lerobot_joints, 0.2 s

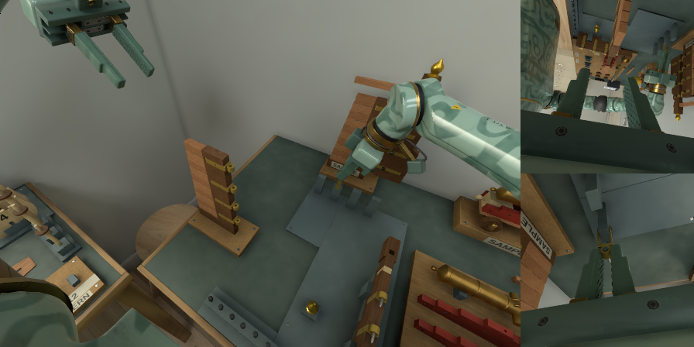R joints 97 4 -86 58 -113 89 121, 610 44 104, 3 31 -95, -100 8 -1, 10. L joints 95 82 -47 97 -92 137 71, 386 371 357, -5 -70 -71, 100 -7 0, 40. Torso joints 238. Base. Camera 181 39 486, 62 34 -71, 48 -88 0
{"right_j1.pos": 97.2, "right_j2.pos": 4.2, "right_j3.pos": -85.7, "right_j4.pos": 58.2, "right_j5.pos": -113.3, "right_j6.pos": 89.3, "right_j7.pos": 120.9, "right_grip.pos": 9, "left_j1.pos": 94.7, "left_j2.pos": 82.4, "left_j3.pos": -47.2, "left_j4.pos": 96.6, "left_j5.pos": -92.5, "left_j6.pos": 137.3, "left_j7.pos": 70.8, "left_grip.pos": 36, "t1.pos": 238.2, "forward.pos": 0.0, "left.pos": 0.0, "turn_left.pos": 0.0}

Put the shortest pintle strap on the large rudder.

{"right_j1.pos": 99.3, "right_j2.pos": 4.3, "right_j3.pos": -85.4, "right_j4.pos": 58.4, "right_j5.pos": -112.5, "right_j6.pos": 91.2, "right_j7.pos": 120.3, "right_grip.pos": 0, "left_j1.pos": 94.7, "left_j2.pos": 82.4, "left_j3.pos": -47.2, "left_j4.pos": 96.7, "left_j5.pos": -92.5, "left_j6.pos": 137.3, "left_j7.pos": 70.8, "left_grip.pos": 36, "t1.pos": 238.2, "forward.pos": 0.0, "left.pos": 0.0, "turn_left.pos": 0.0}
